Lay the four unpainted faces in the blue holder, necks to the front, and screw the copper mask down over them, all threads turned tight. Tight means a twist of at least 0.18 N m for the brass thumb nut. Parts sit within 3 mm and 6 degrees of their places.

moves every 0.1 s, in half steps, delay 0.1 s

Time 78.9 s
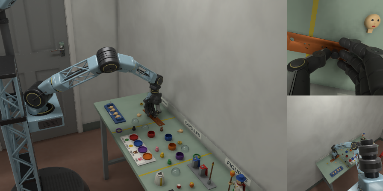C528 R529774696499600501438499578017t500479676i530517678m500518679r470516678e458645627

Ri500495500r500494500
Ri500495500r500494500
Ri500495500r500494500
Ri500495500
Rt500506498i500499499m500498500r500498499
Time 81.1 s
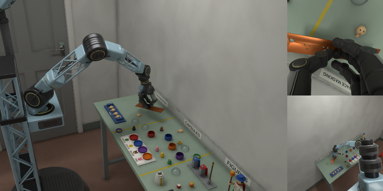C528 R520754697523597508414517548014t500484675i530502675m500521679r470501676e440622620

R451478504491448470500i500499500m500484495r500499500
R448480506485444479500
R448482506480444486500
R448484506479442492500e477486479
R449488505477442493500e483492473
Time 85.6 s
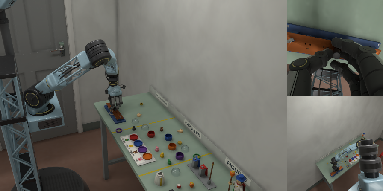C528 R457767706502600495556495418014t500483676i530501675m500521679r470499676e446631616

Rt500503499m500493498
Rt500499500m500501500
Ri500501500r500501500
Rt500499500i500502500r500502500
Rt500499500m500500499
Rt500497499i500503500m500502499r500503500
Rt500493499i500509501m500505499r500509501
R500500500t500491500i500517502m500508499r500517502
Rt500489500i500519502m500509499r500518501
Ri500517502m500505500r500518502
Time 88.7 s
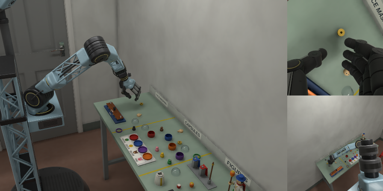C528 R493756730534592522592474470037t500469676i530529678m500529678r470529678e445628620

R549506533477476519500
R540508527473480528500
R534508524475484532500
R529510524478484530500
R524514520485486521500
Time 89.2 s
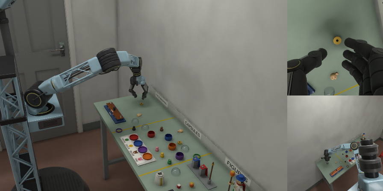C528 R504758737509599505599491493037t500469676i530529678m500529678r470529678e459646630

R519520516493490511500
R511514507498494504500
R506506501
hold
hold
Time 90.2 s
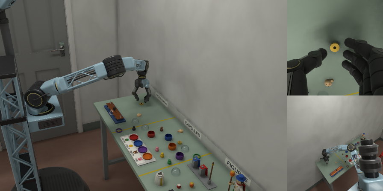C528 R508768740501600500600499499037t500469676i530529678m500529678r470529678e465660639

R500536500
R500526500
R500518500
hold
hold
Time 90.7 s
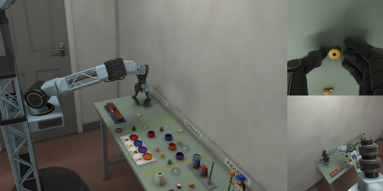C528 R508776740501600500600499499037t500469676i530529678m500529678r470529678e467664640

R500502500t500502500i500498500m500498500r500498500
Rt500505500i500495500m500495500r500495500
hold
Rt500505500i500495500m500495500r500495500
Rt500505500i500495500m500495500r500495500
Rt500505500i500495500m500495500r500495500
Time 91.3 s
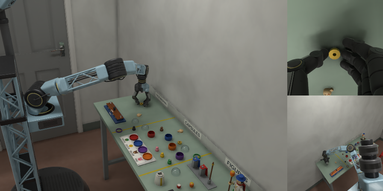C528 R508776740501600500600499499028t500473676i530524678m500524678r470524678e467664640

Rt500505500i500495500m500495500r500495500
Rt500499500i500495500m500499500r500495500
Rt500499500i500495500r500495500
Ri500495500r500495500
Ri500495500r500495500
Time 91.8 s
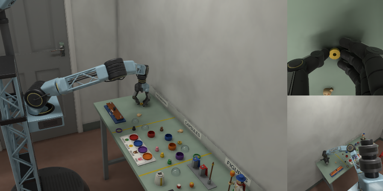C528 R508776740501600500600499499024t500474676i530517678m500522678r470517678e467664640

Ri500495500r500495500
Ri500495500r500495500
Ri500495500r500495500
Ri500495500r500495500
Rt500503499i500500499m500498499r500500499
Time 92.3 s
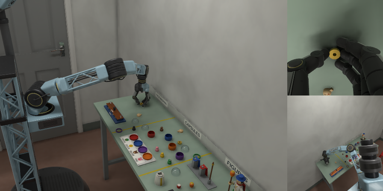C528 R508776740501600500600499499024t500474676i530510678m500522678r470510678e467664640

Rt500506498i500500499m500496499r500499499
Rt500508497i500499498m500495498r500499498
hold
hold
R501490497t500506499i500499500m500494499
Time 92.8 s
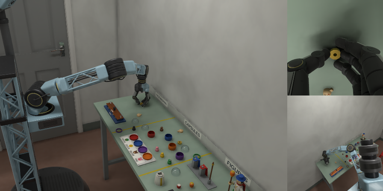C528 R508776740501600500600499499022t500477675i530508676m500522678r470507676e467664640

R499480498
R489472497502496496500t500505499m500493498
R477470497505490490500
R467474492512486478500m500491497r500499500
R460482492518484468500
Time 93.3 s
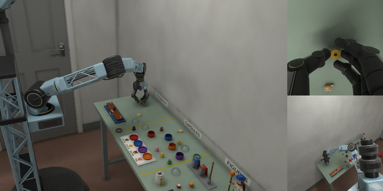C528 R505770739507600503600493504022t500478675i530507676m500523679r470507676e465659637

R458486488522482463500
R456486489522482463500
R438482487514474470500
R412474486503462477500
R394466483494454483500
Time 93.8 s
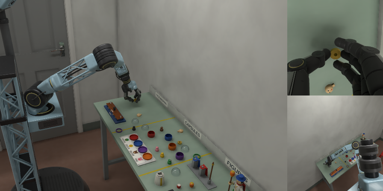C528 R491766737534591523590462521022t500478675i530507676m500523679r470506676e454640627

R385464481487450489500
R384466480481450495500e452442490
R388468482479452501500e458454493
R413478488474460511500e492490486
R445486494471472525500e533540485
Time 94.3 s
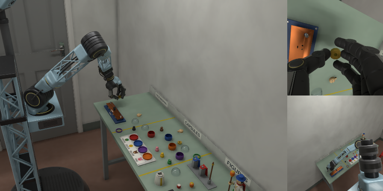C528 R461757732530592525568462562022t500478675i530507676m500523679r470506676e441623624

R464494499469480533500e551560495
R461498498470480532500
R452504499473478528500
R464516499480484521500
R484528500491492512500
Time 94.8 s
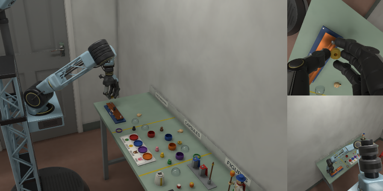C528 R449757730504600503559495581022t500478675i530507676m500523679r470506676e449633625

R496524500
hold
R500502500
R500500500
hold
R501506502
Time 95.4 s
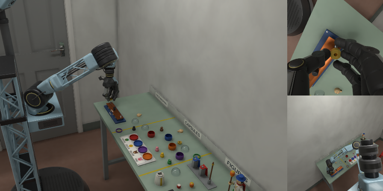C528 R448761730500600501557499582022t500478675i530507676m500523679r470506676e453638627

R503516501
R503520501
R502516499
R502512499
R502510499
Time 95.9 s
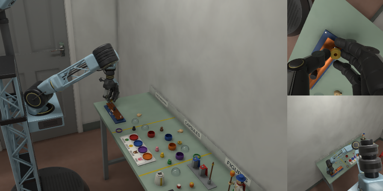C528 R448764730500600501557499582022t500478675i530507676m500523679r470506676e454640628

R499510498
hold
hold
hold
R502504499
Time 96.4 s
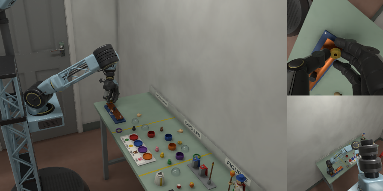C528 R448766730500600501557499582022t500478675i530507676m500523678r470506676e455641629

R500508500
R500510500
R500510500499504498500
R502506499499528498500
R502504499500554500500
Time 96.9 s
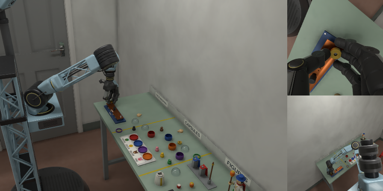C528 R448768730500600501558499581022t500478675i530507676m500522678r470506676e455641630

R502502499500574500500
R502502499499584498500
R502502499499588498500
R501502502500590500500
R503502501500592500500
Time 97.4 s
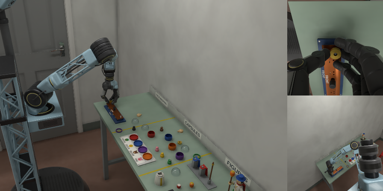C528 R448768730501600500596499529022t500477675i530507676m500522678r470506676e450633635

R503502501499592498500e468460536
R503502501499594498500
R503500501500596500500
R503500501500596500500e465466535
R503502501500596500500
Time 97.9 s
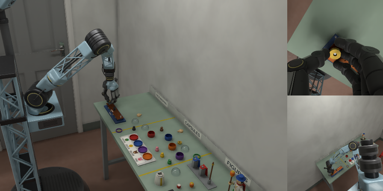C528 R448768731501600500584499446022t500477675i530507676m500521678r470506676e442624643

R503500501499596498500
R504500500497596499500
R504500500498596501500
R504500500500596500500e464472536
R504500500499596498500
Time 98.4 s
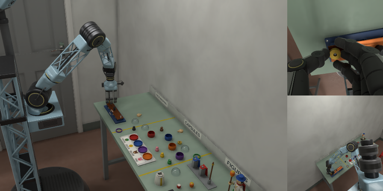C528 R448768731499600499512499401022t500477675i530507676m500521678r470506676e434616652

R503500501499596498500
R504500500499596498500
R503500498499598498500
R503500498499598498500
R503500498500596500500
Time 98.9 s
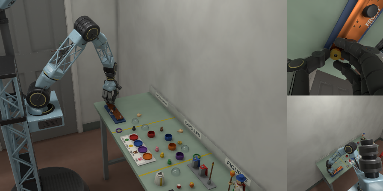C528 R449768731499600499430499429022t500478675i530507676m500522678r470506676e424610662

R502498499500596500500t500504499m500490497e464484534
R502498499499596498500
R502500499499596498500
R503500501499596498500
R503498501500592500500m500491497
